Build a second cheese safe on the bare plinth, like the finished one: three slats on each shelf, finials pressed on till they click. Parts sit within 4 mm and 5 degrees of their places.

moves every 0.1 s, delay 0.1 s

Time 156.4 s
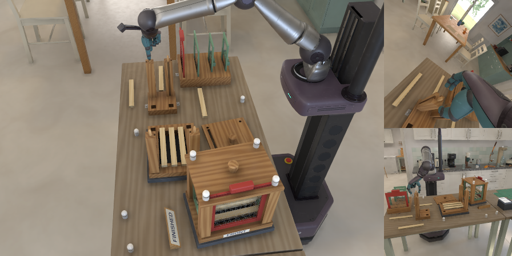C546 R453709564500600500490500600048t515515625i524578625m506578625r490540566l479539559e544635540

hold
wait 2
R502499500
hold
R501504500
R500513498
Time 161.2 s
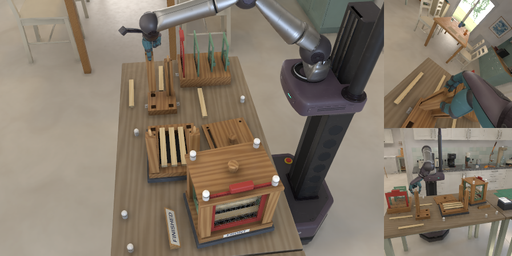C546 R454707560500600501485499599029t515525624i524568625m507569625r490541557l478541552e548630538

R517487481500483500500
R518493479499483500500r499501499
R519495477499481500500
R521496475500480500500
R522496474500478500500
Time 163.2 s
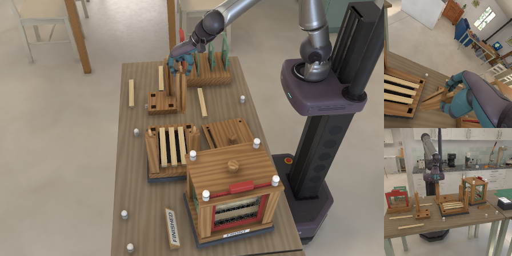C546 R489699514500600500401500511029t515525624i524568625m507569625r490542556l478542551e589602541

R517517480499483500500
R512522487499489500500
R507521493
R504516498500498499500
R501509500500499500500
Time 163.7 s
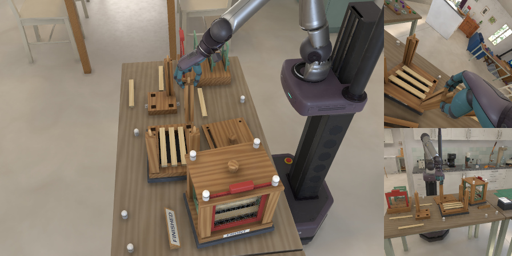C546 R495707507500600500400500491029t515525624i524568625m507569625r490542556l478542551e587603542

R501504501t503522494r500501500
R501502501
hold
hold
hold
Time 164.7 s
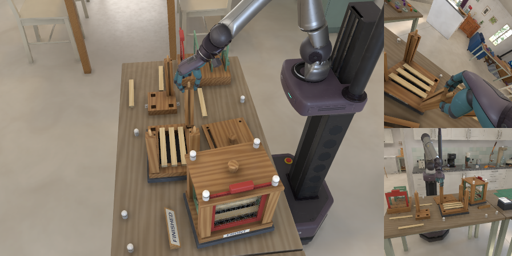C546 R494710507500600501400500491029t516525624i524568625m507568625r490543556l478542551e585604541

R502504501
R502508500
R501511501
R501513500
R501512501
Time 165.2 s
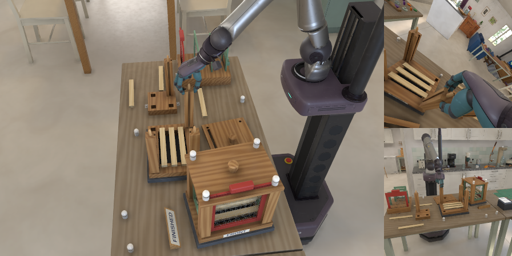C546 R494714507499600501400499491029t516525624i524568625m507568625r490543556l478542551e583604538

R501508501
R501504501
hold
hold
hold
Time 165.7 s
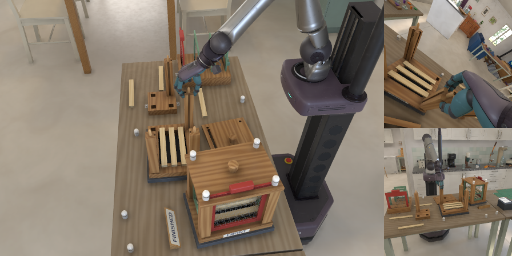C546 R494717507499600501400499491029t516524625i524568626m507568625r490543556l478542551e582605537

Rt500511498i499494499m499494499
R501499501t500499500i500499500m500499500
R501498501t500498500i500502500m500502500
R501496501t500496500i500504500m500504500
R501489501t500492500i500510500m500510500r500499502l500499501
R501480502r500500504l501498505
R498467508t499495500r500499504l500499504
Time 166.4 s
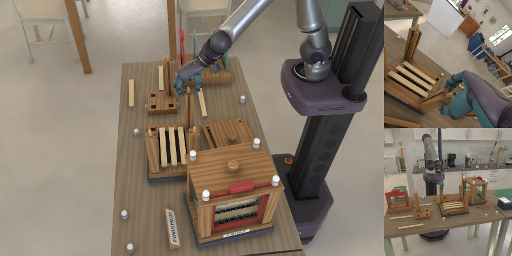C546 R494713507499600501400499491046t516516625i524577626m507577626r490542558l478540552e584604539

R495459517t499499500i500501500l501498504
R488462533r500497504l500499504e516499528
R483472548r500498504l501499504e508503533
R479484559r500499504l500501503
R477491563l501500502
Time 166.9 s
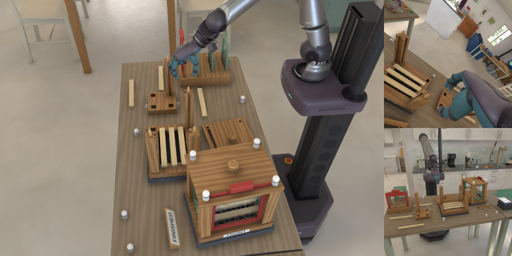C546 R489700522499600501400499491049t515515625i524578626m507579626r490540564l478539559e589604550

R477495564r500500502
R477496564
R477498564499499500500
R477501563
R479508560e487526541
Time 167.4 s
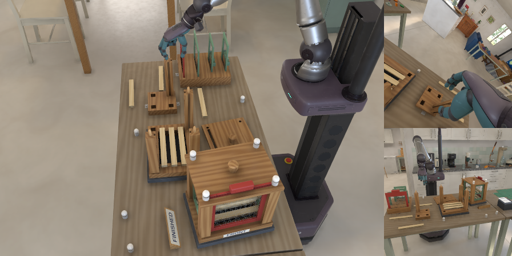C546 R478699550500600500400500490049t515515625i524578626m507579626r490540566l479539560e586611568

R481515553500500500500e486526536
R487521537e487522526
R493523521
R498519508
R501512502
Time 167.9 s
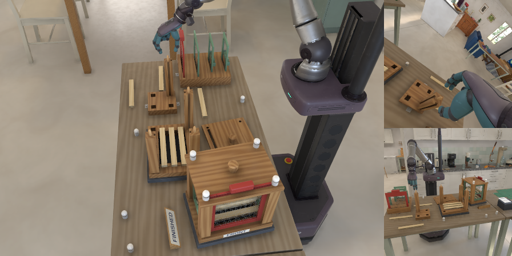C546 R473707565500600500400500490049t515515625i524578626m507579626r490540566l479539560e581620579

R501507500
hold
hold
R501500499
hold
hold
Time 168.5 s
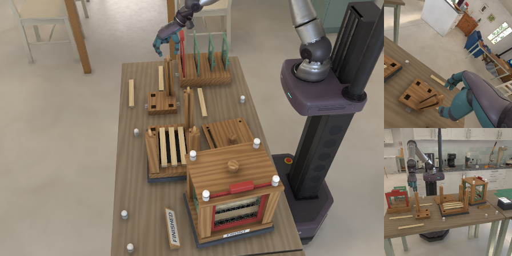C546 R473709565500600500400500490049t515515625i524578626m507579626r490540566l479539560e580620579

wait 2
R501509499
R501518498500501500500
R501525497
R501525498
R501520499
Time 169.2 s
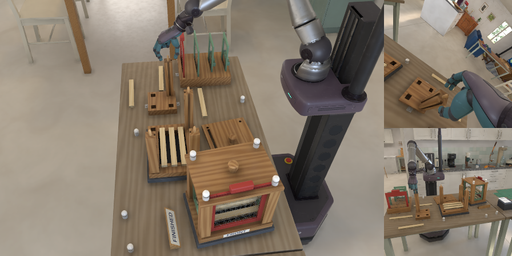C546 R473716565500600500400500491049t515515625i524578626m507579626r490540566l479539560e577622578

R501513500
R501507499
hold
R501501499
R501500500
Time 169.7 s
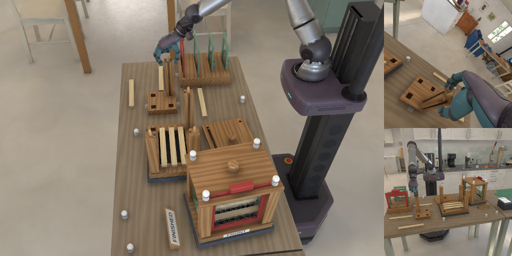C546 R472720565500600500400500491049t515515625i524578626m507579626r490540566l479539560e575623578

hold
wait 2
Rt500506500i500494500m500494500
hold
Ri500494500m500494500
Rt500505500i500494500m500494500
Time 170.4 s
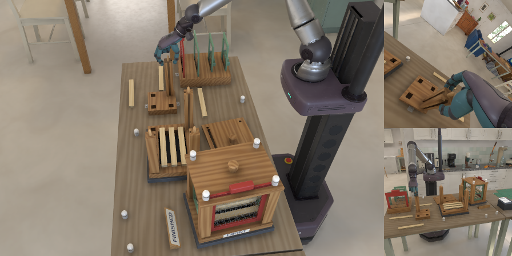C546 R472720565500600500400500491038t515520625i524572626m507573626r490540566l479539560e575623578

Rt500505500i500494500m500494500
Rt500505500i500493500m500494500
Rt500501500i500498500m500494500
Rt501509498i499495499m500496499r500500499l500501499
Rt501518495i499492497m499494497r500500497l500500498
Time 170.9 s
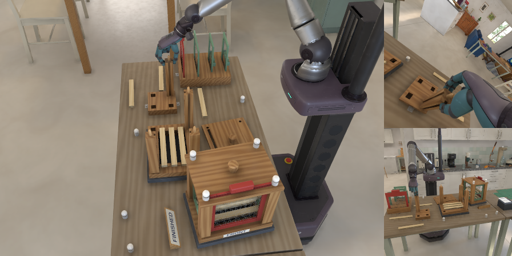C546 R472720565500600500400500491030t515522625i524567626m507567626r490540566l479539560e575623578

Rl501500497
Rr500500497l501500497
R501497499m500493497r500500497
R501494499r500500497l501500497
R501489500r500500497
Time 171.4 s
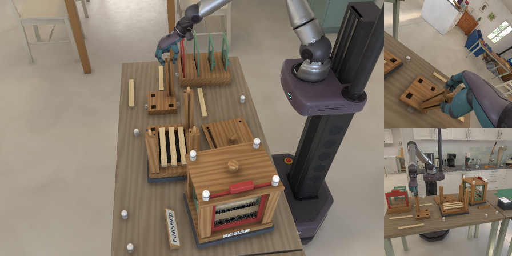C546 R472720565500600500400500491028t515525624i524567625m506567625r490540561l479539556e575623578

R501484500
R501475497r500501497l500500498
R499467492t502516496i498491498
R497464482t502518495i498490497m499492497l500501498
R495466473t502520494i498489497m499491496r500501499
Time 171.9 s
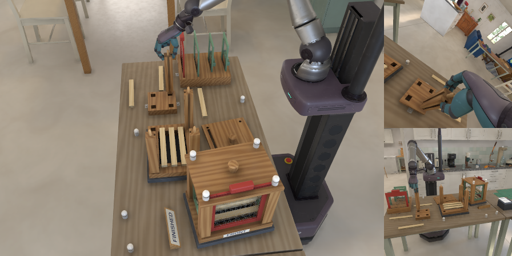C546 R472710562500600500400500491028t515525624i524567625m506567625r490540558l479539553e578619576

R492473461t502521494m500490496l500501499e495491480
R490480453r500501499l500501499
R489488449m500491497r499501499
R489491446
R488493442
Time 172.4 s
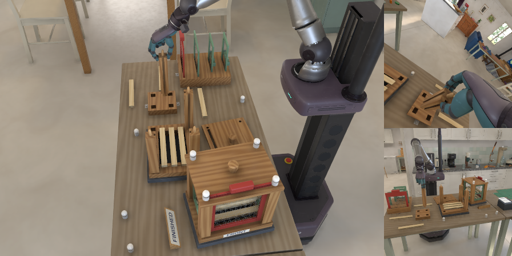C546 R467702543500600500400500491027t515525624i523567625m507567625r490542556l478541551e574615565

R487493437r500501499l500501500
R486494434500499500500
R486496433e476506467
R487502437e475509469
R488510444e475511470
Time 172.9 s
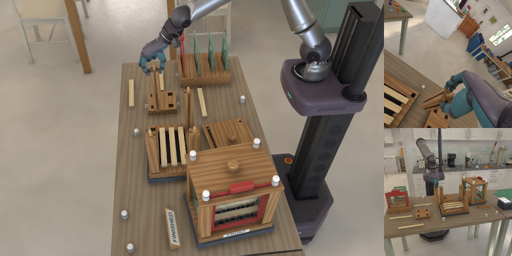C546 R460700514500600500400500491027t515525624i523567625m507567625r490543556l478542551e565616551

R492517460e479511476
R495521476
R499518491
R501512498
R501506501
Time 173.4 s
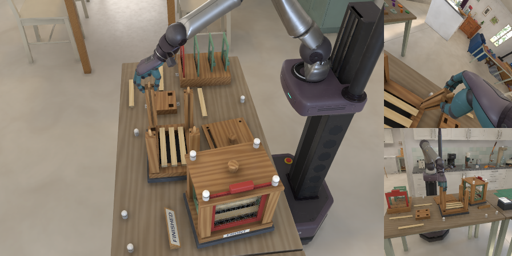C546 R458708503500600500400500491027t515525624i523567625m507567625r490543556l478542551e558620544

R501503500
hold
R501500501
hold
hold
hold
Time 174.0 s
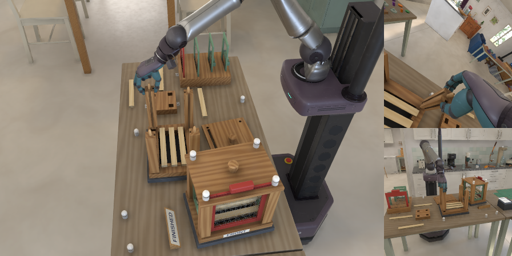C546 R458709503500600500400500491027t515525624i523567625m507567625r490543556l478542551e558620543

R500500501
R499502501499499500500
R499503501
R500503501
R501502500
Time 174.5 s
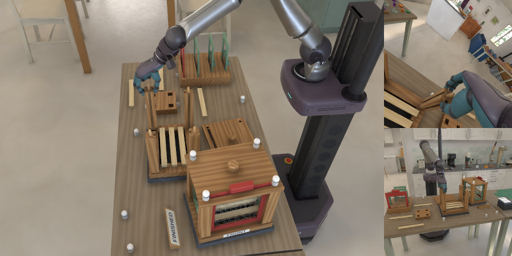C546 R457710503500600499401500490027t515525624i523567625m507567625r490543556l478542551e557621544

R501504500
R501508500
R501511501
R501513501
R501512501
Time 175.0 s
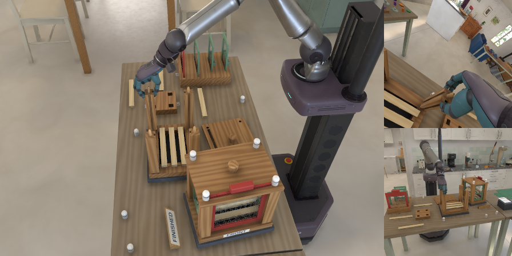C546 R457714503500600499401500490027t515525624i523567625m507567625r490543556l478542551e556622543

R501508501
hold
R501500501
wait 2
Rt501511498i500494499m500495499
Rt501500500i500499500m500499500
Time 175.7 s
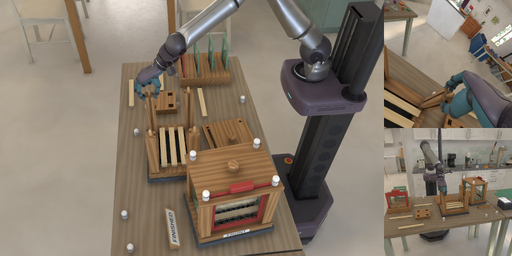C546 R457717503500600499401500490027t515525624i523567625m507567625r490543556l478542551e555623543

R501498501t500498500i500502500m500502500
R501496501t500496500i499504500m500504500
R501492501t500492500i500509500m500510500r500499502l500499501
R501487500i500508500r500497503l500500503
R501484500t500496500m500505500r500498506l500499503
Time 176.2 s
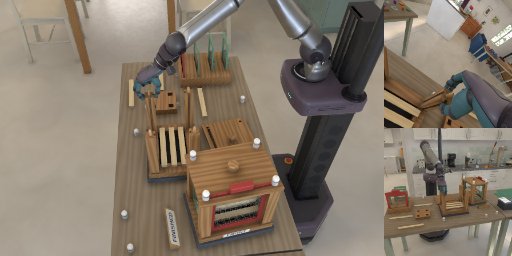C546 R457715503500600499401500490041t515518624i523574626m507575626r490542557l478541552e556622543

R501484501r500499504l501498506
R501489501r500500503
Rr500500502l500500503
Rr500500502l500500502
Rr500500502
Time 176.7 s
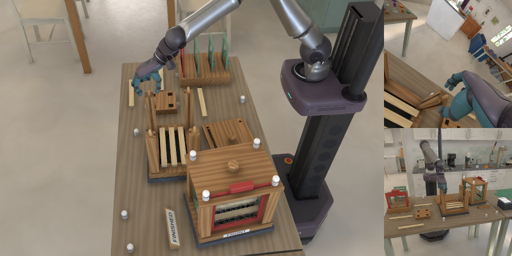C546 R457710503500600499401500490047t515516624i524578626m507577626r490540563l478540558e557621544

Rr500500502
Rr500500502
R502496501r500500502
R502492501e499494501
R501485501e499487501
R501479500e498481501
R501474500e499477501
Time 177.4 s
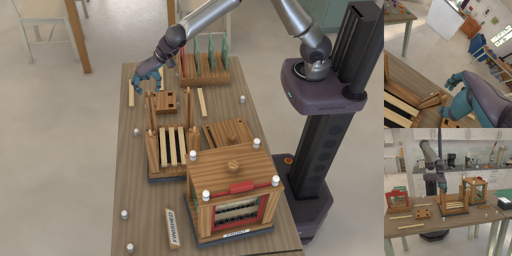C546 R457707504500600499401500490047t515516624i524578626m507577626r490540566l478539559e557617544

R501469500e500474501
R501467501e501473500
R501471501e500475500
R501474501e499476500
R501475501e498476500
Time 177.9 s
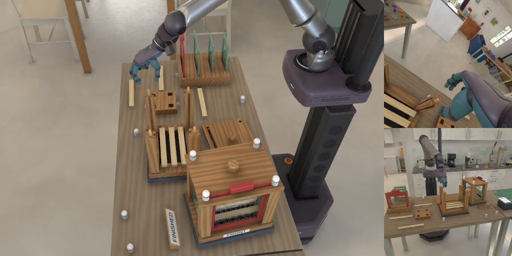C546 R457694503500600499401500490047t515516624i524578626m507577626r490540566l478539559e558606544

R501474501e499475500
R501475501e499475500
R501474501e499475500
R501473500e499475500
R501474500e499475500
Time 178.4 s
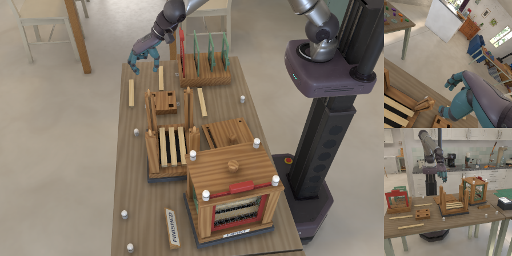C546 R457683503500600499401500490047t515516624i524578626m507577626r490540566l478539559e557594544

R501474501e499475500
R502474501e499475500
R502474501e499475500
R501472501e499475500
R501472501e499475500
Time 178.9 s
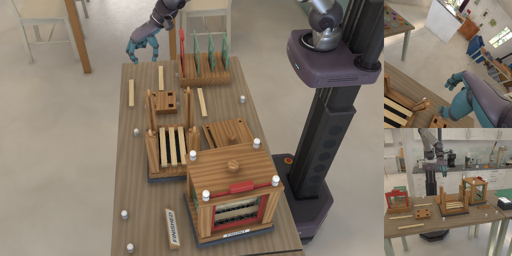C546 R457672503500600499401500490047t515516624i524578626m507577626r490540566l478539559e557583544

R501473501e499475500
R501474501e499475500
R501474501e499475500
R501476500e498476500
R502480500e497477499
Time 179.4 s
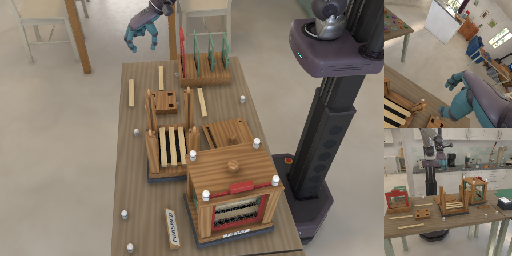C546 R457661503500600499401500490047t515516624i524578626m507577626r490540566l478539559e557572544

R502486500e497483499
R501492501
hold
R501498501
hold
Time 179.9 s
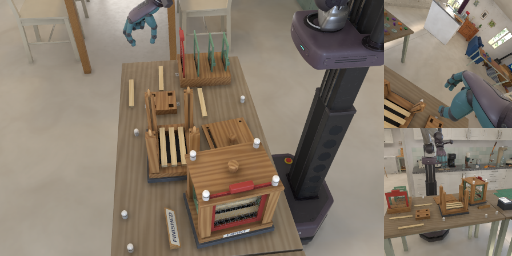C546 R457656503500600499401500490047t515516624i524578626m507577626r490540566l478539559e557567544

hold
R502488502t500511500i500489500m500489500
R504480506t500512500i500488500m500487500
R512479520t500512500i500487500m500488500
R522489537t500504499i500497499m499497499
R529503550t501515496i499492498m499493497r500501498l501500499
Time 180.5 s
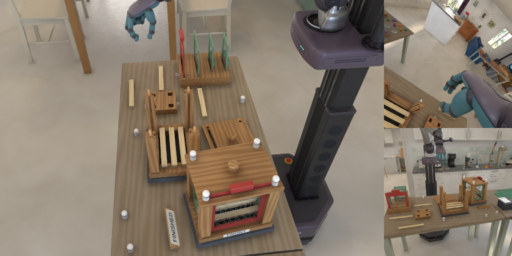C546 R459651507500600499401500490022t515528624i524565626m507565626r490540566l478539559e562563548

R532515555t500503499i500497499m500497499r500501500l501500500
R532523556t501513496i499491498m500492497r500500498l501500499
R532526555500500500500t499495502i501502501m500502501r500500501l500500501e519496528
R532527555t500504499i500498500m500498500r500500499l500500499e518499529
R532528556t499492503i501505502m500504503r500500501l500500501e517501530
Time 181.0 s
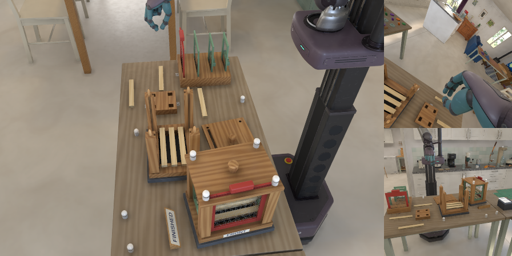C546 R472659530500600499401500490008t515536622i523559624m506560624r490540565l479539559e572560559

R532528556i500503501e516504531
R532528555m500503501e516506534
R532528555e517509536
R532528555e519512539
R532528554e521516541
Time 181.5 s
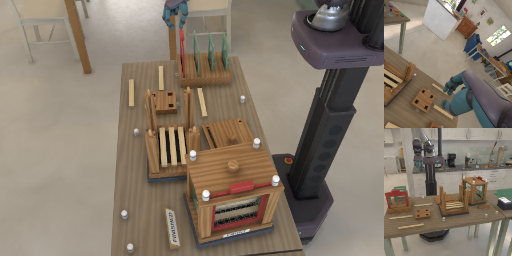C546 R486671555500600499401500490017t515531625i524563626m506563625r490540566l479539559e580563574

R532527555e523519543
R532527554501500500500e527522545
R532527555
R532528554
R532527555
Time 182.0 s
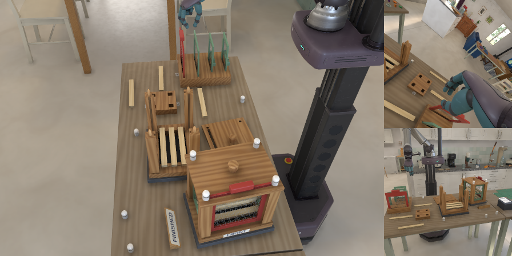C546 R500684579500600500401500490017t515531625i524563626m506563625r490540566l479539559e592573594

R532527554
R532528554
R532529553
R531531552
R528535547
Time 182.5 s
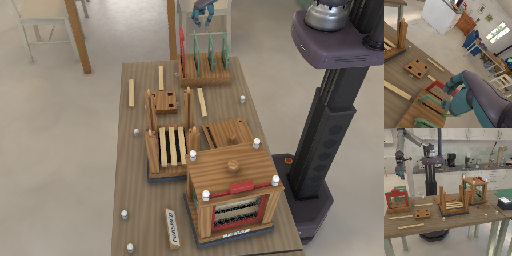C546 R514697603500600500401500490017t515531625i524563626m506563625r490540566l479539559e612592611

R524538539
R516536526
R509531514
R504521505
R501513501
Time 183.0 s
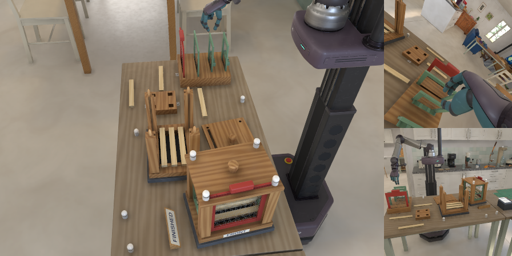C546 R522712616500600500401500490017t515531625i524563626m506563625r490540566l479539559e619608617

R501507499
R500504499
hold
hold
hold
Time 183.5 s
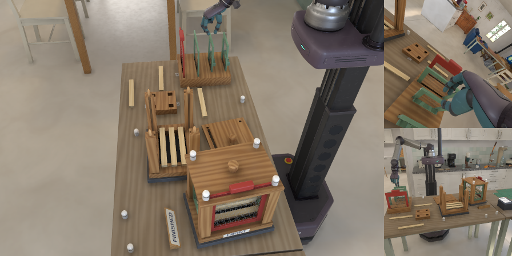C546 R522715617500600500401500490017t515531625i524563626m506563625r490540566l479539559e618609617

hold
hold
R500499498
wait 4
R501499498
Re491489497
Re485483495
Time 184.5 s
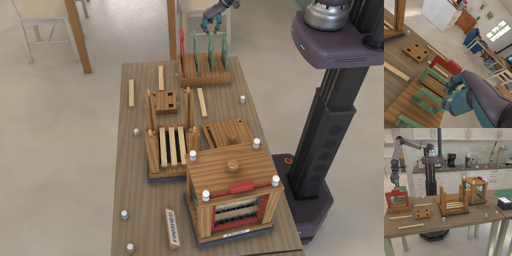C546 R522715616500600500401500490017t515531625i524563626m506563625r490540566l479539559e617608617

Re483481494
Re485485495
Re486487495
Re487488495
Re487489495
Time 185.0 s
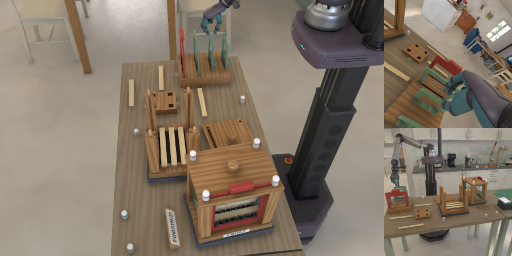C546 R522715616500600500401500490017t515531625i524563626m506563625r490540566l479539559e611601615

Re488490495
Re488490495
Re488489494
Re488490494
Re488491494
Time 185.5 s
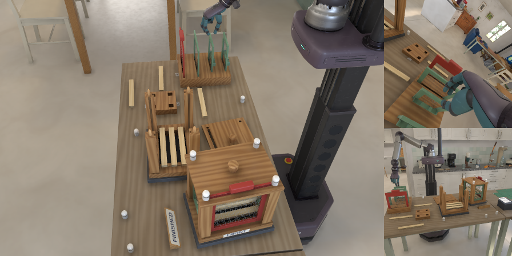C546 R522715616500600500401500490017t515531625i524563626m506563625r490540566l479539559e606596612

Re488492494
Re488491494
Re487491494
Re485491493
Re484491492
